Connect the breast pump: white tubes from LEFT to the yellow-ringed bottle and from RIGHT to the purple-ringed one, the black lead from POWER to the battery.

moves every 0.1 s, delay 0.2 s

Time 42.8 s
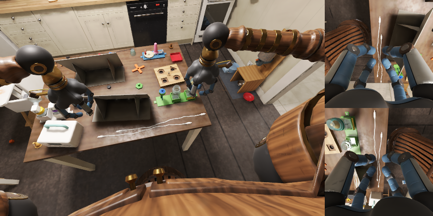C560 R541638354500600500446500416031t500474679i525500679m500525679r475500679e642566327 L409639326500600499416500554031t500526678i525500679m500475678r475500679e330566259 E488560

B501512496
hold
hold
hold
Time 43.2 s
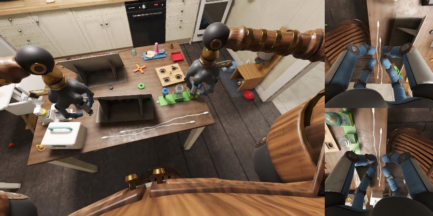C560 R541638354500600500446500416031t500474679i525500679m500525679r475500679e642566327 L409639326500600499416500554031t500526678i525500679m500475678r475500679e330566259 E488560

hold
hold
hold
hold
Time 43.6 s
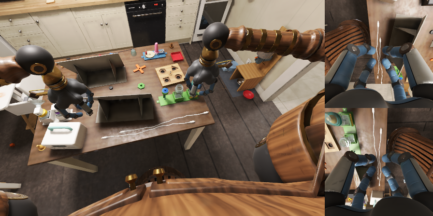C560 R541639354500600500446500416031t500474679i525500679m500525679r475500679e641566327 L409639326500600499416500554031t500526678i525500679m500475678r475500679e329566259 E488560

hold
hold
hold
E506499
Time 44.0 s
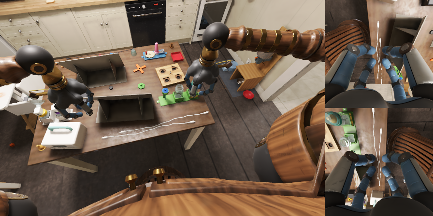C560 R541639354500600500446500416031t500474679i525500679m500525679r475500679e642566327 L409639326500600499416500554031t500526678i525500679m500475678r475500679e330566259 E488560

E523495
E542490
E548488
E536491
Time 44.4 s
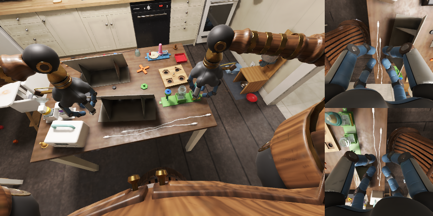C560 R547639352500600500441500419031t500474679i525500679m500525679r475500679e646566319 L414639330500600499419500559031t500526678i525500679m500475679r475500679e331566267 E491559

hold
hold
hold
hold
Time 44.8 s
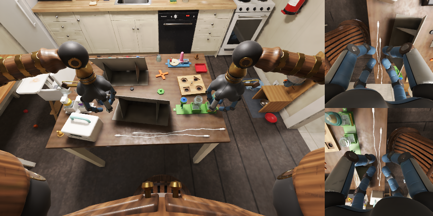C557 R564639342500600500430500429031t500474679i525500679m500525679r475500679e658567296 L430640341500600499429500570031t500526678i525500679m500475678r475500679e338567291 E500557

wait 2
Ri501500500m500501500r499500500
Rt500488504i517500506m500512504r483500506
Rt500461509i553500508m500539508r447500508
Rt500436505i593500493m500566504r407500493
Rt500438497i589500481m500568496r411500481
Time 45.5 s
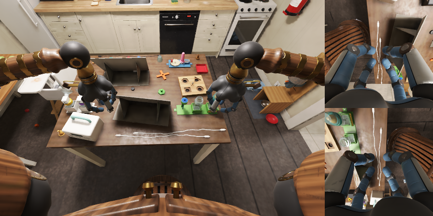C557 R565639342500600500430500429047t500466682i536500683m500533682r464500683e658567295 L430640341500600499429500570031t500526678i525500679m500475678r475500679e339567292 E500557

Rt500455491i559500478m500547492r441500478
Ri526500485r474500485
Ri513500490r487500490
Rt500498499i510500492r490500492
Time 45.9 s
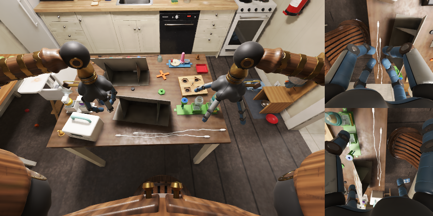C557 R565639342500600500430500429192t500393680i633500668m500606681r367500668e658567295 L430640341500600499429500570031t500526678i525500679m500475679r475500679e338567292 E500557

Rt500501500i508500493r492500493
R500500499t500507500m500497499 L500500499
R501503498500499500500t500512500i501500499m500492499r499500499 L500503499
R502507498500498500500t500512500m500489500 L500507498
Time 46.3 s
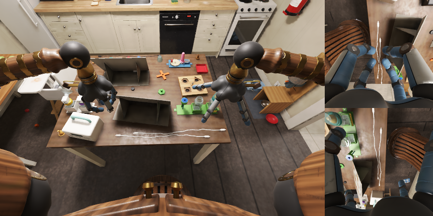C557 R565639342500600500430500429195t500390679i644500659m500610679r356500659e658567295 L430640341500600499429500570031t500526678i525500679m500475678r475500679e338567292 E500557

R503514498500496500500t500509500m500489500 L501513498500500499500
R504520498500494500500t500506500m500489500 L501518498500500498500
R506525497500492500500t500505500m500489500 L502523498500500498500
R506529497501491500500t500505500m500489500 L502526497501500498500
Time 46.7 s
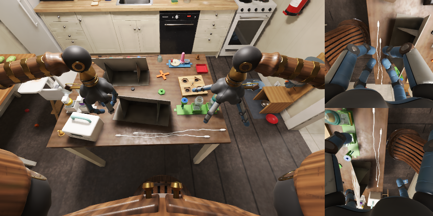C557 R566644342500600500433500425171t500405679i644500660m500596679r356500660e658569294 L430644341501600499429501570031t500526678i525500679m500475678r475500679e338569292 E500557

R507530497501491500500t500506500m500489500 L502527497501501498500
R507530496500491500500t500507500m500489500 L501527497500501498500
R507530496500492500500t500508500m500489500e501510495 L501527498500500498500
R507529497501492500500t500508500m500488500 L501528498501500498500
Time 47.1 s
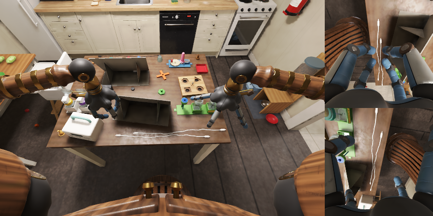C557 R569658341500600500444500417150t500412679i644500660m500582679r356500660e659576291 L431656341504600499430503571031t500526678i525500679m500475679r475500679e338577289 E500557

R506529497501491500500t500508500m500488500 L501528498501500498500
R506530497500491500500t500508500m500488500 L502527497501500498500
R507530497500491500500t500508500m500488500 L501527497500500498500
R507530497501491500500t500508500m500488500 L501527498500500498500
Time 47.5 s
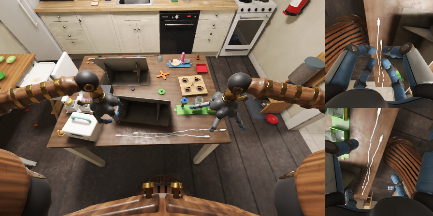C557 R572671340500600500456500410125t500423679i644500660m500568679r356500660e660581288 L432669340507600499430505571031t500526678i525500679m500475679r475500679e339585287 E500557

R506529497501492500500t500510500m500488500 L502527498501500497500
R507529497500492500500t500512500m500487500 L501528498
R507529497500491500500t500512500m500487495 L501528497501500498500
R507530497501491500500t500512500m500487490 L501527498500500498500
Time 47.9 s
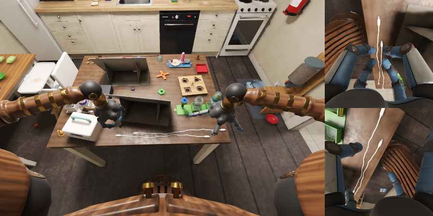C557 R575685340500600500469500405099t500434679i644500660m500553679r356500660e659586286 L433682340511599499430508571031t500526678i525500679m500475679r475500679e339593284 E500557

R506530497501491500500t500513500m500489487 L501527498500500498500
R506530497501491500500t500513496m500489489 L502528497501500498500
R507529497501491500500t500513490m500489493 L502527498501500498500e505519493
R507529497500492500500t500511487m500490497 L501527498500500498500
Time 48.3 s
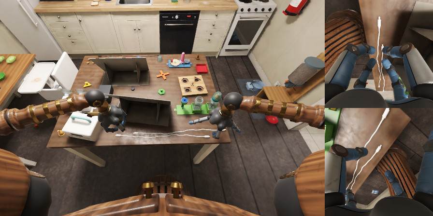C557 R578699339500600499483499401065t500451679i644500660m500536667r356500660e659590285 L433695340513599499431510571031t500526678i525500679m500475679r475500679e341600281 E500557

R506529497500493500500t500511488m500494499 L500527498500500498500
R504528498501494500500t500510494m500497500 L501526498501500498500
R503524498501496500500t500508497 L500523498
R502520498500497500500t500505499 L500519498
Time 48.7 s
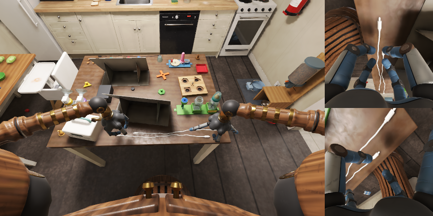C557 R580712338500600499495499400039t500467664i644500660m500526663r356500660e657595285 L434707339516599499431512571032t500526678i525500679m500475679r475500679e343608279 E500557

R501513499t500502500 L500513499
R500508499t500498500i501500499m500491495r499500499 L501508499
Rt500502500i503500497m500499500r497500497 L500504499
Rm500502501
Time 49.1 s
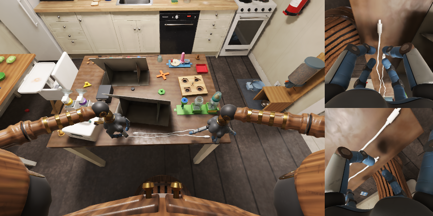C557 R581720338500600499499499400032t500473663i644500660m500525663r356500660e656599286 L434715339517599500431512571032t500526678i525500679m500475679r475500679e345612277 E500557

hold
Rm500502501
R499500499
R497504499
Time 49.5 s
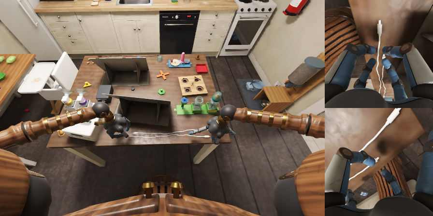C557 R581721338500600499499499400029t500475663i644500660m500524662r356500660e656599286 L434716339517599500431512571032t500526678i525500679m500475679r475500679e345613277 E500557

R494508499501500500500
R490513499
R488517500
R490518500
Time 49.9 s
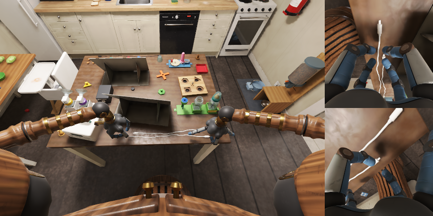C557 R579724338500600500499500400030t500475663i644500660m500525663r356500660e655601286 L434716339517599500431512571032t500526678i525500679m500475679r475500679e345613277 E500557

R494516499
R497510499
R499505499
R501502499
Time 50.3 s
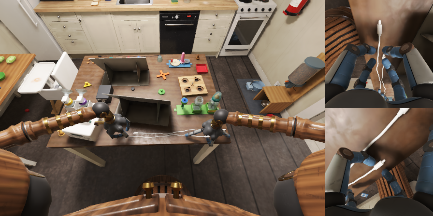C557 R576731338500600500499500400030t500475663i644500660m500525663r356500660e651607288 L434716339517599500431512571032t500526678i525500679m500475679r475500679e345613277 E500557

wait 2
R500499499
Rt500503500i502500498m500497500r498500498
Rt500505500m500495500 L500499499
Rt500505500m500495500
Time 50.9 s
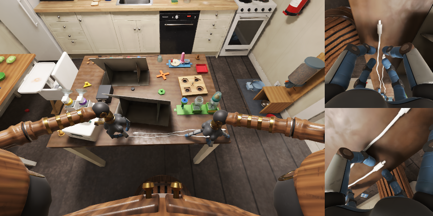C557 R576732338500600500499500400030t500475663i644500660m500525663r356500660e650608288 L434716339517599500431512571032t500526678i525500679m500475679r475500679e345613277 E500557

Rt500505500m500495500
Rt500505500m500495500
Rt500505500m500495500
Rt500505500m500495500
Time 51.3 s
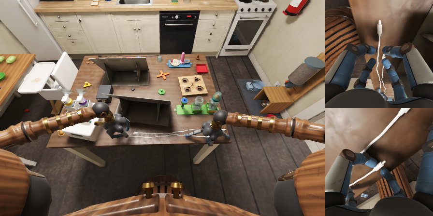C557 R576732338500600500499500400018t500481663i642500661m500519663r358500661e650608288 L434715339517599500431512571032t500526678i525500679m500475679r475500679e345613277 E500557

Rt500505500m500495500
Rt500505500m500495500
Rt500501499m500498498
R500501499t500502497i501500499m500494495r499500499
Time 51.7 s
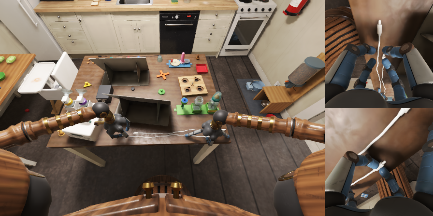C557 R576732338500600500499500400007t500487663i642500661m500514664r358500661e650608288 L434715339517599500431512571032t500526678i525500679m500475679r475500679e345613277 E500557

Ri497500502m500494494r503500502
Rt500504498i495500504m500494496r505500504
Ri496500503r504500503
Ri499500501r501500501
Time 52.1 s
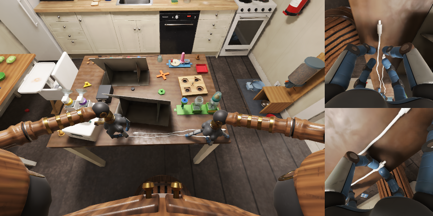C557 R576732338500600500499500400006t500488662i640500663m500513663r360500663e650608288 L434715339517599500431512571032t500526678i525500679m500475679r475500679e345613277 E500557

R500501498
hold
hold
R500498499i499500501r501500500
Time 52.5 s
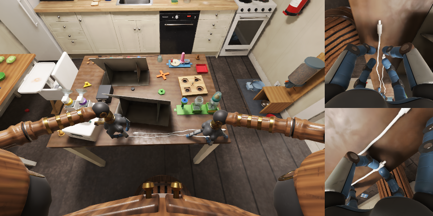C557 R576732338500600500499500400005t500488663i635500667m500513663r366500667e650608288 L434715339517599500431512571032t500526678i525500679m500475679r475500679e345613277 E500557

R499494499
R498488499
R497481499t500503497r505500503 L499499499
R495474499r507500504 L498499499
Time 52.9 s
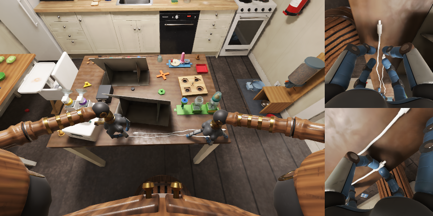C557 R575731338500600500499500400006t500488663i634500668m500513663r367500668e650608288 L434715339517599500431512571032t500526678i525500679m500475679r475500679e345613277 E500557

R492467499 L498500499
R489459499t500504497i499500501m500493495r507500504 L498500499
R486455499i497500502r508500504 L498500499
R484452500i496500502r508500504e501481511 L498500499
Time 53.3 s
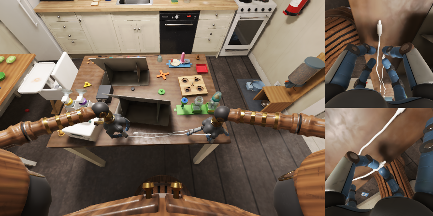C557 R573720338500600501499501400006t500488663i634500668m500513663r373500671e653602289 L434715339517599500431512571032t500526678i525500679m500475679r475500679e345612277 E500557

R483451500r506500503e500481512 L498500499
R482451499e498480515 L498499499
R480451499e496480518 L498499499
R478452499i505500497r502500501e493481521 L498500500
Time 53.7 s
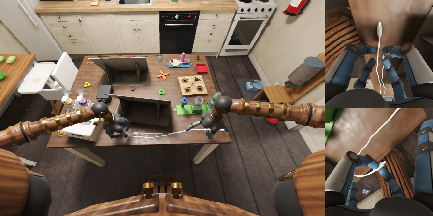C557 R567700338500600501499501400006t500488663i626500673m500513663r381500675e654593293 L433716339517599500431512571032t500526678i525500679m500475679r475500679e344612277 E500557

R477453500499499500500e491481523 L498500500
R476453500e489481524 L498500499
R475453499e486482525 L498500499
R474454499
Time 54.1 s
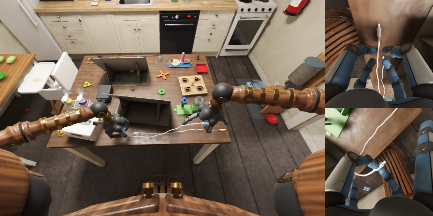C557 R559680338500600501499501400006t500488663i626500673m500513663r383500676e652584301 L432716339517599500431512571032t500526678i525500679m500475679r475500679e344612276 E500557

R472455499 L499499499
R470457500 L499500499
R467458500 L499500499
R465460500 L499501499
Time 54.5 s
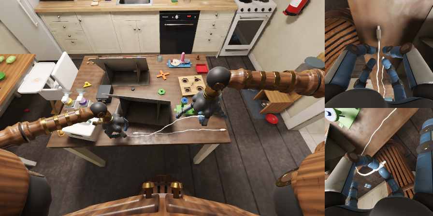C557 R546658338500600501499501400006t500488663i629500671m500513663r384500677e646575311 L431716339517599500431512571032t500526678i525500679m500475679r475500679e344612276 E500557

R464461500e467480533
R462462499e466479532 L500500499
R462462499e465479530 L500500499
R462464499e464480527 L500501499
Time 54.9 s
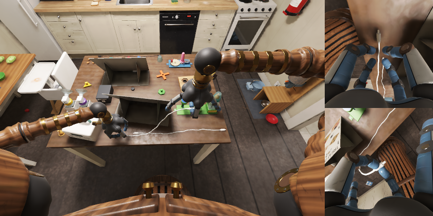C557 R534642338500600501499501400006t500488663i629500671m500513663r384500677e635567325 L431716339517599500431512571032t500526678i525500679m500475679r475500679e344612276 E500557

R462466499 L500501499
R461468500500500500500 L500500499
R460469500 L500500499
R460471499e458481519 L501501499
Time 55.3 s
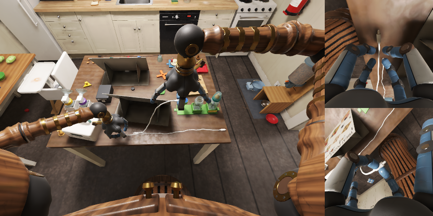C557 R515623338500600500499500400006t500488663i629500671m500513663r384500677e618557337 L431717339517599500431512571032t500526678i525500679m500475679r475500679e344612275 E500557

R460472499e459480516
R465475499 L501500499
R471479498
R480485498
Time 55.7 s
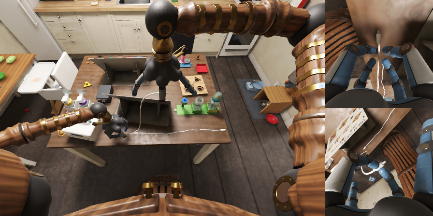C557 R496611339501600500499500400006t500488663i629500671m500513663r384500677e599548346 L431718339517599500431512571032t500526678i525500679m500475679r475500679e345612275 E500557

R488491499
R495495499 L502500499
hold
hold
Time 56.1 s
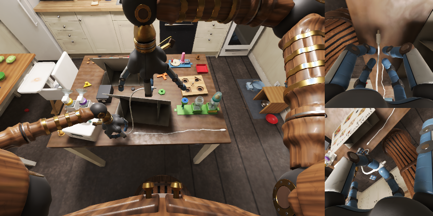C557 R487604339501600500499500400006t500488663i629500671m500513663r384500677e589544349 L431718339517599500431512571032t500526678i525500679m500475679r475500679e345612275 E500557

hold
hold
hold
R502499499
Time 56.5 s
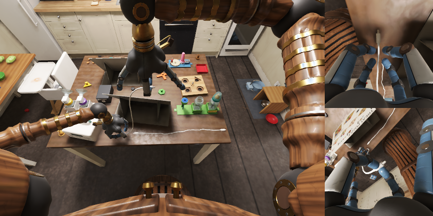C557 R486604339500600500499500400006t500488663i629500671m500513663r384500677e588544349 L431718339517599500431512571032t500526678i525500679m500475679r475500679e345612275 E500557

R503499499 L502498499
hold
R502500498
hold
hold
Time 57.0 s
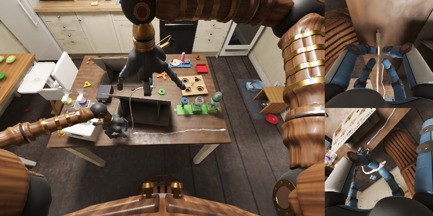C557 R486604339500600500499500400006t500488663i629500671m500513663r384500677e589544349 L431718339517599500431512571032t500526678i525500679m500475679r475500679e345612275 E500557

L501502499
L501505499
L502509498500499499500
L503512498
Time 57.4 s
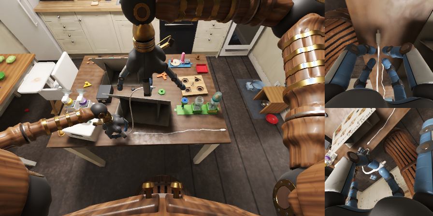C557 R486604339500600500499500400006t500488663i629500671m500513663r384500677e589544349 L431719339517599500431512571032t500526678i525500679m500475679r475500679e345612275 E500557

L503513498
L503513499500499500500
L502510499
L501506499
